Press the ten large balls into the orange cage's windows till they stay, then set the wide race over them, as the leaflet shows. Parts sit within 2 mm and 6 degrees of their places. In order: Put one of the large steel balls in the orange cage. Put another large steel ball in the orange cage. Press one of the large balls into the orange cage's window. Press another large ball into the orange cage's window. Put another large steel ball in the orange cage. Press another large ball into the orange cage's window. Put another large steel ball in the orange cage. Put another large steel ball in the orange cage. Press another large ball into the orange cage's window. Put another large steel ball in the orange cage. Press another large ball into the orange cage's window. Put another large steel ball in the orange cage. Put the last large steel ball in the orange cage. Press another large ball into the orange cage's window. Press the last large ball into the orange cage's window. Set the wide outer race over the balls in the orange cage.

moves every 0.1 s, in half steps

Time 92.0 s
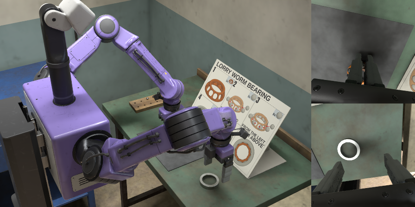C533 R544735506500600500549500413087e512638441 L510754584500600500587500549011e448647607

L500502500500500500521
hold
hold
hold
R498500504 L500496500
R492502516 L500482500
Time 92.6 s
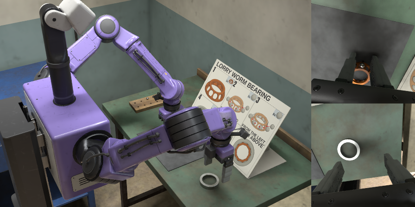C533 R544735506500600500549500413087e512638441 L510755584500600500587500549032e448647607

R485504535 L497466505500502500500
R472506564 L486456533500508500500
R461510590 L474454565500516500500
R452514613 L460464596499520502500
R447516623 L455474612499524502500e425504569
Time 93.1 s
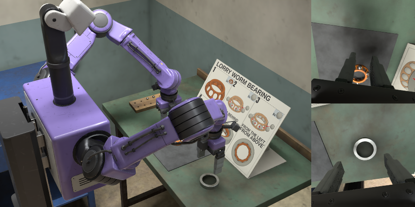C533 R538736520500600500549500413087e515638453 L506746593501600500591499542032e440643613

R445518627 L452486617499526502500e423514569
R446518625 L453492615500526500500e423520564
R447520623 L453496615500526500500e427524555
R447522623 L453500615502524501500e427526551
R447526623 L452502617502526501500
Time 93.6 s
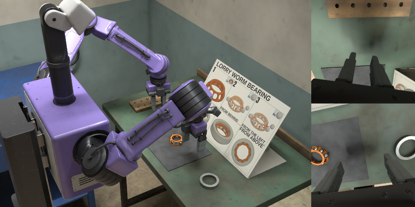C533 R527741547500600499549499413087e515641477 L496744618500600500597500523032e423648627

R447528623 L452508617502524501500
R450534616e474542605 L454514613500524500500
R455538607 L457518604500522500500
R467540579 L466524581
R478536552 L479524554502508501500
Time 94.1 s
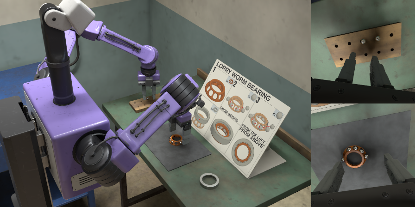C533 R516748572500600499549499413087e510651500 L486747642501600499600500506032e411655634

R493524523 L490518524
L498508508
R502502501
R500500500
hold
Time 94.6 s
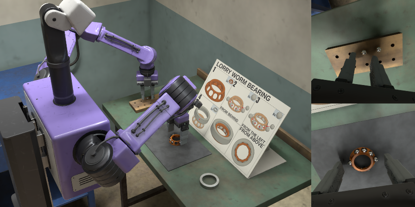C533 R515751575500600500549500413087e510654503 L485750645500600500600500505032e410657635

hold
hold
R501514498500502500495 L501510498500500500495
R498526499 L499520497
R498528499500502500495 L499522497500500500495
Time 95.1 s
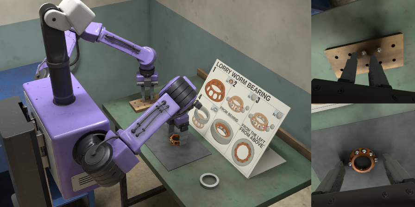C533 R515753575500600500548500413082e510655503 L485751645500600500600500505027e411657635

hold
R502504501500500500495 L500504500500500500495
hold
R500502500500500500495 L500498500500500500495
hold
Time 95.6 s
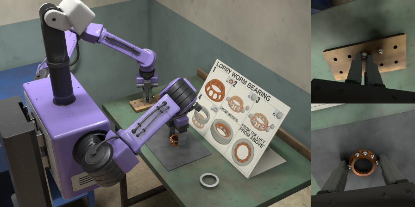C533 R515755575500600500548500413068e510656504 L484753645500600500600500505013e412658635

R500504500500500500495 L500500500500500500496
hold
R500500500500500500495
hold
R498498499500500500495 L500500500500500500497
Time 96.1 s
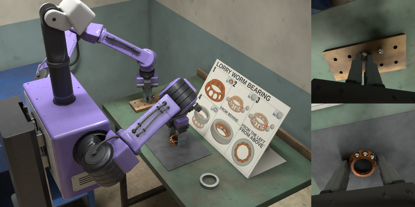C533 R515756575500600500548500412061e510657504 L484753645500600500600500505011e412658635

R498500499
R500500500500500500495
R500500500500500500527 L501496498
L503482495
L506466483
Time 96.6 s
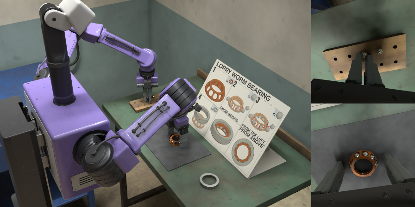C533 R515756575500600500548500413087e510657504 L485752645500600500600500505011e411657635

L517458448500502500500e503478490
R501496498 L529462412500504500500e519472485
R502482496 L538472385500508500500e539470477
R505464491500502500500 L543480374500508500500e553468471
R516448463500506500500 L543490371500508500500e559472467
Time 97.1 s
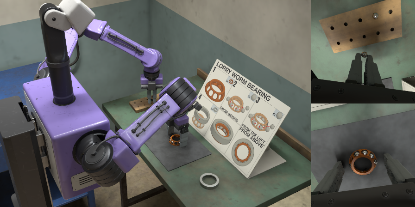C533 R515754574500600500548500412087e510655503 L491745627500600500600500501011e416651631

R532440429500512500500 L543492370500508500500
R543446396500522500500 L543498370498508499500
R551456380500532500500 L544498368498508499500
R553466372500538500500e514448393 L544502368498508499500e574490450
R556470371499538502500e508454392 L543504370500510500500e575494444
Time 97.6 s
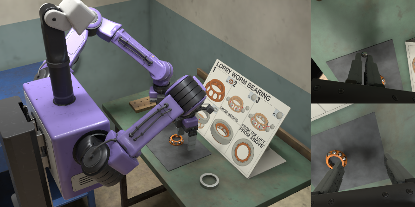C533 R524743554500600501532500405087e514643483 L500744598500600500600500496011e432646621

R554474371499538502500 L543508371500510500500e577500440
R554476371499538502500 L543512371498508499500e575504435
R555480369497538501500 L543516374498508499500e574510432
R555480369497538501500 L541520379498506499500e568516431
R556482371498536499500 L533524404
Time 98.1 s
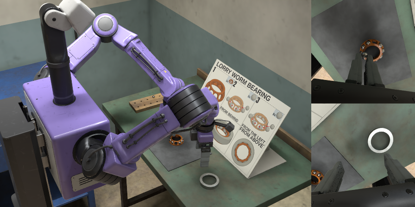C533 R536737526500600501504501400087e514636459 L510747571499600501599501489011e449647607

R551484380498534499500 L522526435498502499500
R541488402498524499500 L512518468
R528492431
R514496462497504501500 L502502501
R508498484
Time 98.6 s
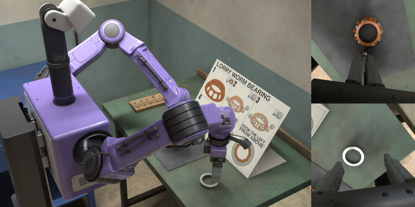C533 R544735506500600501488501401087e510635443 L513750562500600500599500488011e454650601

hold
hold
hold
L499510502
L501518507
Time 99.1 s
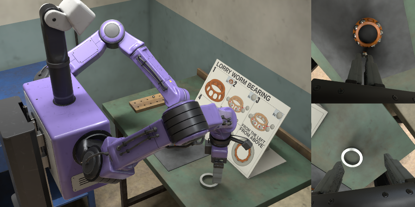C533 R544735506500600500488500401087e510635443 L513751562500600500599500488011e454650601

L501522512
L503516513501500498500
L501510512
L500508509
hold
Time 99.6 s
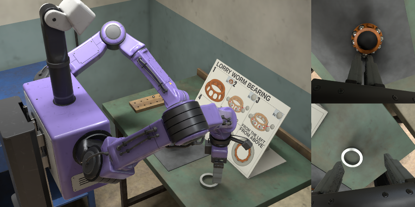C533 R544735506500600500488500401087e510635443 L513754564501600500599499488011e455651602

hold
hold
L499502502500500500521
hold
hold
hold
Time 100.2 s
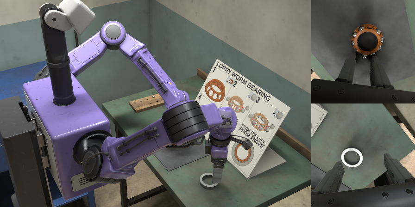C533 R544735506500600500488500401087e510635443 L513755565501600500599499488032e455652602

L500496500
L500482500
L498466508
L492456538
L484456577
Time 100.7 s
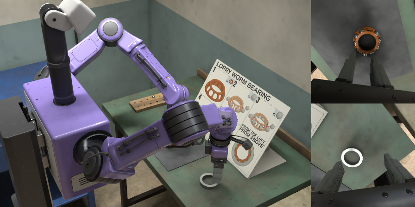C533 R545735506500600500488500401087e510635443 L513749568501600500599499488032e453649603

L475466608e441490569
L470476622
R499500502 L470486626
L470490626
L471494624
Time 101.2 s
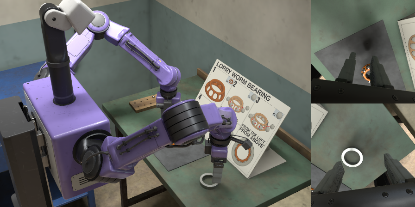C533 R544735506500600500488500401087e510635443 L506745595501600500599499488032e438648618

L470496626e440518553
L470498626e442522549
L469500628e443526545
L470502626e450526537
L470504626e454528533
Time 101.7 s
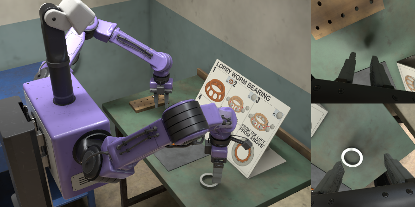C533 R544735506500600500488500401087e510635443 L500744622501600500599499488032e425652629

L471506624502500501500e459528528
L470508626e465530525
L472512622e473532522
L473516616
L479520590
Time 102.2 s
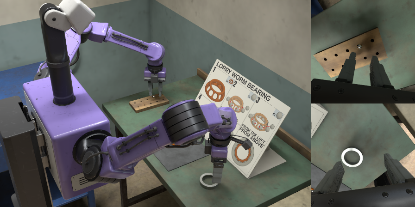C533 R544735506500600500488500401087e510635443 L493747649500600500599500488032e417659634

L486524563
L494518530
L498508513
hold
hold
hold
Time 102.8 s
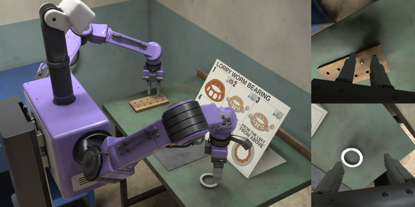C533 R544735506500600500488500401087e510635443 L492749655500600500599500488032e417662635

L501512498500500500495
L501522498
L499522497499502502495
L500512500
L500502500500500500495
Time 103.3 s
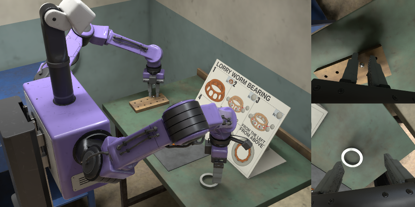C533 R544735506500600500488500401087e510635443 L492753655500600500599500487018e418663635

hold
L498500499500500500495
hold
L500500500500500500496
hold
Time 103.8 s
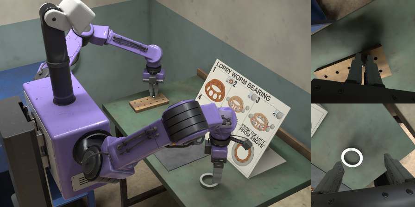C533 R544735506500600500488500401087e510635443 L492753655500600500599500487012e418663635

L500500500500500500497
L500500500
L500500500500500500497
L500496500500500500497
L502482496500500500497
L505468487
L516458454
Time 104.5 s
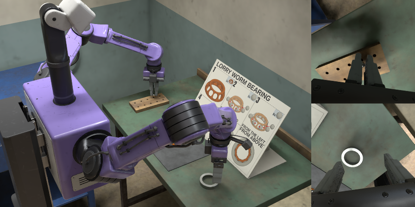C533 R544735506500600500488500401087e510635443 L492749654500600500599500487011e418662635

L527462420e511472488
L539470392
L542480380
L544488377
L542496376
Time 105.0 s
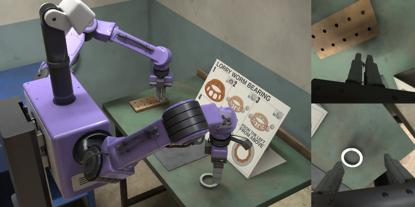C533 R544735506500600500488500401087e510635443 L501744630500600500599500487011e424655631

L542500376e554482464
L542504376e557488462
L542506376e562492457
L542510376e566494453
L543516379
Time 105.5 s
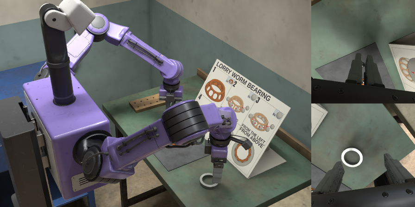C533 R544735506500600500488500401087e510635443 L510745603499600500599501487011e437652621

L539524387
L531526412
L521528441
L511518470
L504510488
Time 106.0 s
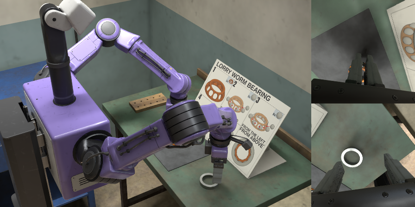C533 R544735506500600500488500401087e510635443 L516751587499600500599501487011e448653612

hold
hold
hold
L499508497
L498516495
L498520490
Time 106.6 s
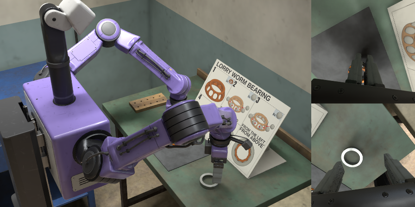C533 R544735506500600500488500401087e510635443 L516752587500600500599500487011e449654612

L499516488
L499510488
L498508490
hold
hold
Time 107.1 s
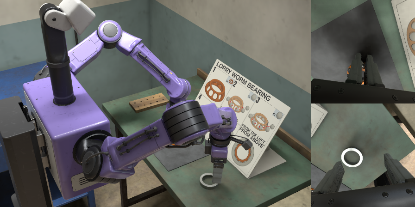C533 R544735506500600500488500401087e510635443 L516754585500600500599500487011e450654611

hold
R500500500500500500503 L498502499500500500540
L498502499500500500540
L500500500500500500540
L500500500500500500537
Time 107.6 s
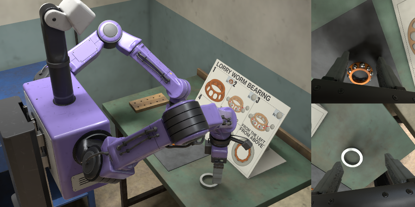C533 R544735506500600500488500401090e510635443 L516755585500600500599500487074e450654611

hold
L500500500
R498504504 L500492500
R496510512 L500480500
R492522525 L500476496500484500500
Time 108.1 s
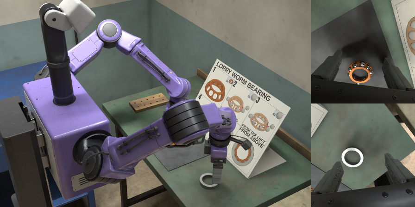C533 R544736507500600500488500401090e511635444 L516753585500600500599500487087e450654611

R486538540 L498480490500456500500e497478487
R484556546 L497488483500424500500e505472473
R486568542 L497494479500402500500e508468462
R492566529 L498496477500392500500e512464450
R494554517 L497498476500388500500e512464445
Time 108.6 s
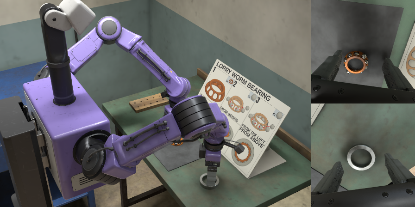C533 R541748515500600499488499401090e516640454 L515751581500600500588500548087e451648605

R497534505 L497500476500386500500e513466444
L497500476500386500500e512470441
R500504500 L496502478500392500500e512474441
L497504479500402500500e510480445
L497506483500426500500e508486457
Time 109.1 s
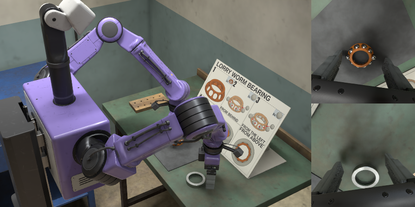C533 R541751516500600500488500401090e518642457 L515751575500600500524500597087e453641592

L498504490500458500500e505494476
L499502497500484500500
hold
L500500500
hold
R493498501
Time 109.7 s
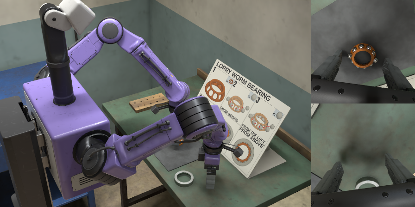C533 R541751516500600500488500401090e518642457 L514752575500600500512500599087e454640589

R483496503
R461494507
R436494510
R417496514
R409498517e478472527
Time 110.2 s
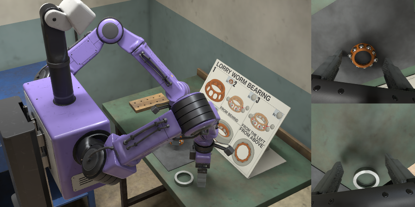C533 R532751517500600500488500401090e516639458 L514752575500600500512500599087e454640589

R417502514
R436504510
R462506505
R483504503
hold
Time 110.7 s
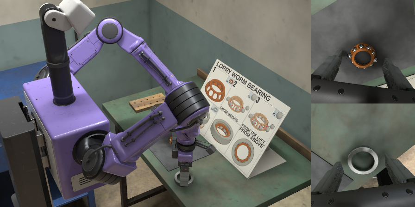C533 R519751519500600500488500401090e513635462 L514752575500600500512500599087e454640589

hold
hold
hold
hold
R497520501500500500495 L500514500500500500495
R497538501 L500526500
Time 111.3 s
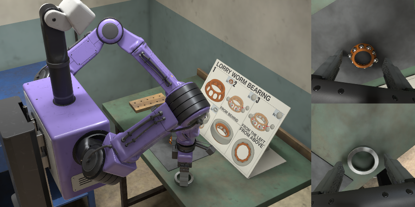C533 R519753520500600500488500401085e513635463 L514753575500600500512500599082e454640589

R497538501500500500495 L500528500
L500516500500502500495
R500504500500500500495
L498500499500500500495
R498500499500500500495 L498500499
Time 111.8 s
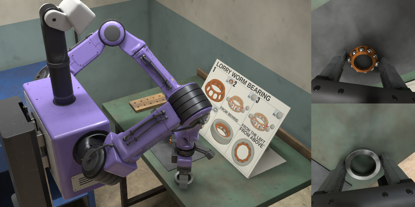C533 R518757520500600500488500401071e515638466 L514755574500600500513500599072e455642589

L500502500500500500495
R500500500500500500495
L500502500500500500495
hold
L500500500500500500495
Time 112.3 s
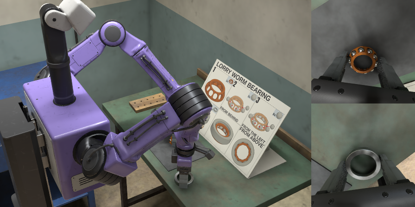C533 R518757520500600500488500401070e515638466 L514756574500600500513500599063e456643589

R500500500500500500495
L500500500500500500495
hold
R500498500 L499500502500500500527
R500492500
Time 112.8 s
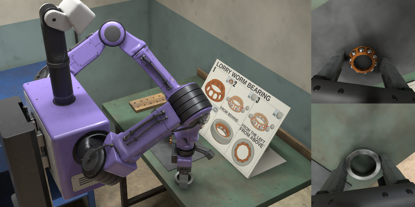C533 R518757520500600500488500401070e515638466 L514756575500600500513500599087e456643589

R500486500
R499480502
R499478502 L498496499
R498472508 L498482499
R500464518 L496464504
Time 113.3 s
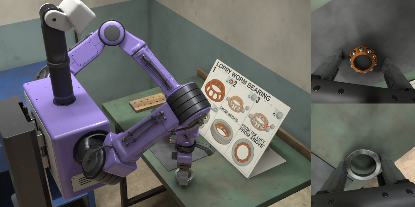C533 R518752520500600500488500401070e514636463 L514754575500600500513500599087e455642589

R496458547 L479448532
R493458575 L458442566
R490464605 L437446594
R490474618 L427456609
R489484624e494518591 L424466614e418470569
